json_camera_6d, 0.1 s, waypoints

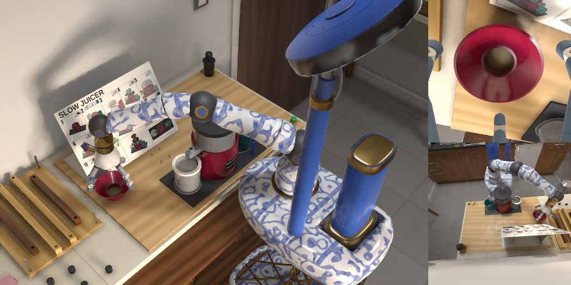R -357 125 1748, -1 70 71, 83 -39 39, 142, tips 0 -79 147, 68 40 147, -68 39 147. Base. Camera 1433, 0 -70 -72
{"arm": {"position": [-0.357, 0.125, 1.748], "rotation": [-0.551, -0.598, 0.582, 0.834, -0.387, 0.393], "gripper": 0.142, "thumb": [0.000, -0.079, 0.147], "index": [0.068, 0.040, 0.147], "middle": [-0.068, 0.039, 0.147]}, "base": [0.000, 0.000, 0.000]}

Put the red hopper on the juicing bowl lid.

{"arm": {"position": [-0.356, 0.127, 1.750], "rotation": [-0.552, -0.597, 0.582, 0.834, -0.382, 0.399], "gripper": 0.142, "thumb": [0.000, -0.079, 0.147], "index": [0.069, 0.040, 0.147], "middle": [-0.069, 0.040, 0.147]}, "base": [0.000, 0.000, 0.000]}
